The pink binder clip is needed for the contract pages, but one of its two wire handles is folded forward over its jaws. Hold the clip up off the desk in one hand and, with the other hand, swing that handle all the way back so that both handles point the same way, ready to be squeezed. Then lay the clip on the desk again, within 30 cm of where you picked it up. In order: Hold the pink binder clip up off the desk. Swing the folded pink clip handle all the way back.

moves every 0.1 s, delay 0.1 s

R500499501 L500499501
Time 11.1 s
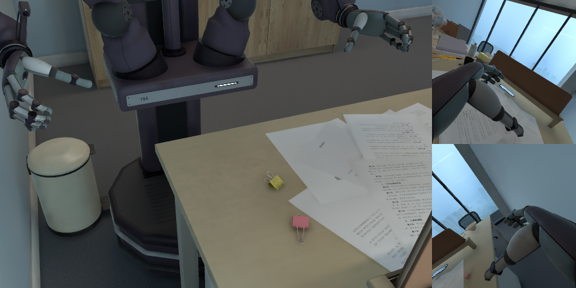C535 R430597419589535472472493404114t515476637i521609641m504609641r487610636l472611618e392521525 L596601496489530405405524519114t515524637i521391641m504391641r487390636l472389618e548520593

Lm500502500
Li498500500m500520499r500512501l500503502
Li496500500m500553482r501549491l498528508
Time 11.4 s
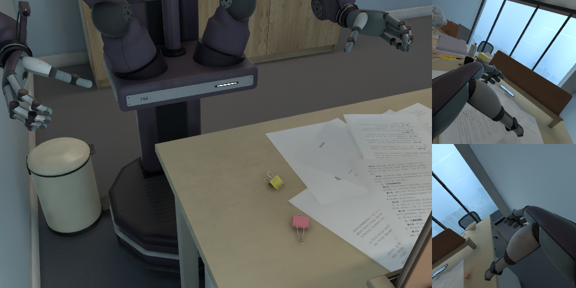C535 R430597419589535472472493404114t515476637i521609641m504609641r487610636l472611618e392521525 L596601496489530405405524519114t515524637i521391641m504392640r487390636l472389618e548520593

Li495500500m502566459r502571464l501567494
Li496500500m503550444r504560438l505576460
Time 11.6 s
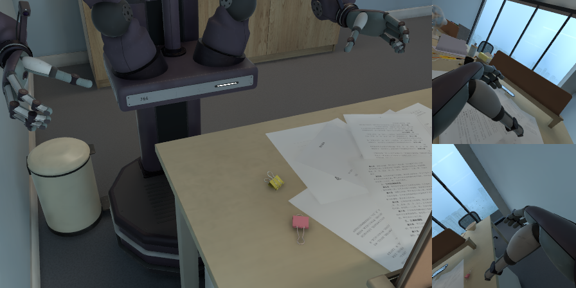C535 R431597419589535472472493404114t515476637i521609641m504609641r487610636l472611618e392521525 L596601496489530405405524519099t515524637i518391641m504430631r488424633l471407625e548520593

Lr503529451l507546439
Lr501506471l504513453
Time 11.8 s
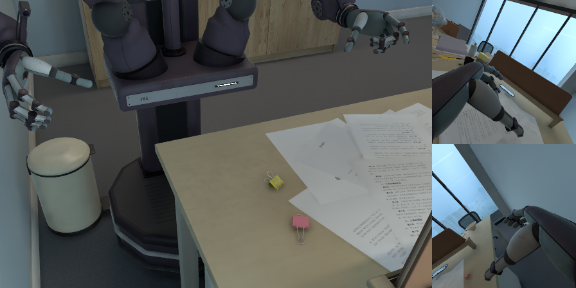C535 R431597419589535472472493404114t515476637i521609641m504609641r487610636l472611618e392521525 L596601496489530405405524519082t515525637i516391641m506463591r490467588l475467597e548520593

Lm500500494r500500490l502498483
Lm500500498l501499495
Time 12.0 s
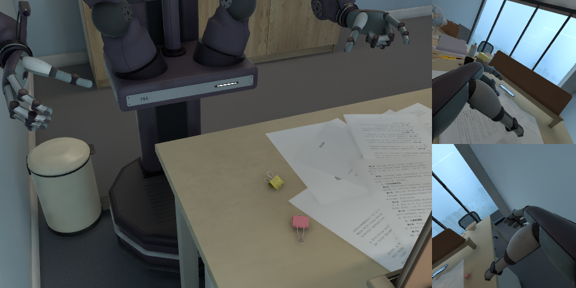C535 R431597419589535472472493404114t515476637i521609641m504609641r487610636l472611618e392521525 L596601496489530405405524519082t515525637i515391641m507465581r491468572l477469566e548520593

Rt508505502i500504499m500501500
Rt538528503i502518494m500509500r500505499l500501500 Ll500499497
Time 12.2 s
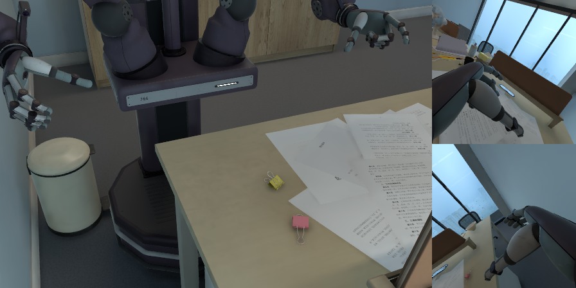C535 R431597419589535472472493404114t515476637i521609641m504609641r487610636l472611618e392521525 L596601496489530405405524519082t515525637i515391641m507465580r491468571l478469565e548520593

Rt566565490i503529487m500533495r498518496l497506496
Rt562597466i505540475m500541490r497534489l494513491
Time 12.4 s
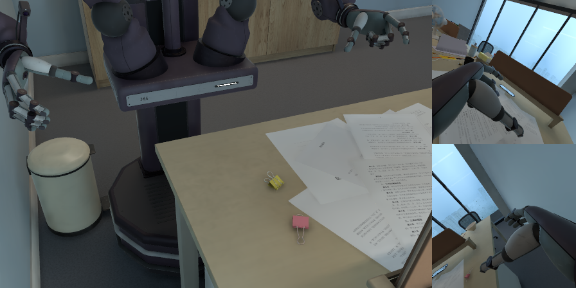C535 R431597419589535472472493404112t540491641i522621637m504615641r487613635l472611618e392521525 L596601496489530405405524519082t515525637i515391641m507465580r491468570l478468563e548520593

Rt518608447i504526482m500546478r496537483l489521483
Rt483580456i502513490m500526484r496527484l489521481
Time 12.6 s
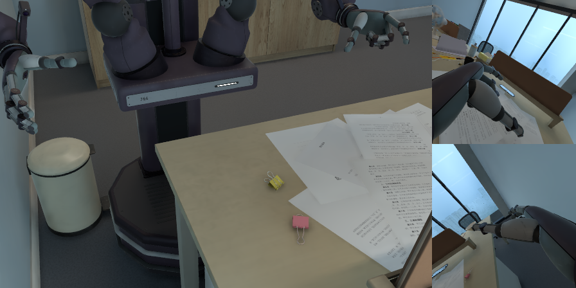C535 R431597419589535472472493404077t590555618i525647622m504647634r485637629l468618614e392521525 L596601496489530405405524519082t515525637i515391641m507465580r491468570l478468563e548520593

Ri501508492m500514489r498514489l493510490
Rt484512495i501504496r499508493l497504495
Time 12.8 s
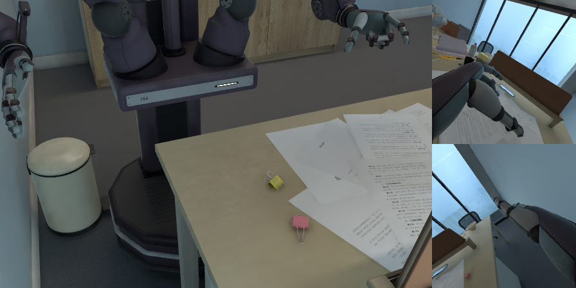C535 R431597419589535472472493404035t575609587i526653617m504666621r483654618l461630604e392521525 L596601496489530405405524519082t515525637i515391641m507465580r491468570l478468563e548520593

Rt492498506i502493507m500472518r500489509l500499501
Rt490488514i502476520m501401520r504427525l503469516
